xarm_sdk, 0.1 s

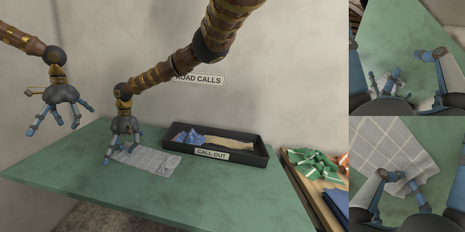R 601 191 19, -1 0 -100, 8 100 0, 19, tips 0 -19 179, 145 0 158, 0 19 178, -146 0 158. L 517 428 148, 0 0 -100, 11 99 0, 55, tips 0 37 179, 146 0 157, 0 -37 179, -146 0 157. Base. Camera -42 -196 485, 90 22 -36, 26 -96 6
right.set_servo_cartesian([601.3, 191.2, 18.8, 180.0, -0.4, 175.5])
right.set_gripper_position(81)
right.move_thumb(0.0, -19.4, 178.8)
right.move_index(145.3, -0.2, 157.8)
right.move_middle(-0.4, 18.8, 178.1)
right.move_ring(-145.6, 0.0, 157.8)
left.set_servo_cartesian([517.4, 428.4, 147.5, 179.9, 0.0, 173.9])
left.set_gripper_position(237)
left.move_thumb(0.0, 36.9, 179.1)
left.move_index(146.4, 0.1, 157.2)
left.move_middle(0.1, -37.3, 178.6)
left.move_ring(-146.0, -0.1, 157.3)
base.move(0.0, 0.0, 0.0)

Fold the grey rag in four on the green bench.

right.set_servo_cartesian([600.8, 190.7, 17.0, 180.1, -0.4, 175.5])
right.set_gripper_position(48)
right.move_thumb(0.0, -14.4, 178.8)
right.move_index(145.5, -0.2, 157.6)
right.move_middle(-0.4, 14.8, 179.2)
right.move_ring(-145.6, 0.0, 157.9)
left.set_servo_cartesian([517.5, 428.5, 147.5, 179.9, 0.0, 173.9])
left.set_gripper_position(238)
left.move_thumb(0.0, 37.0, 179.1)
left.move_index(146.8, 0.1, 157.4)
left.move_middle(0.1, -37.4, 178.6)
left.move_ring(-146.4, -0.1, 157.9)
